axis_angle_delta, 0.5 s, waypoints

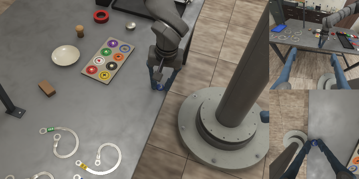R 491 -101 15, 0 -1 -100, 67 -74 1, 26. L 430 184 232, 41 -79 -46, -88 -47 1, 124. Camera 920 271 776, -37 -44 -82, -77 63 1

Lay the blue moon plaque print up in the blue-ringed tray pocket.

right position: -1.1 1.9 -0.1; rotation: 0.01 0.01 -1.00 13.1; gripper: 2.6
left position: 0.0 0.0 0.0
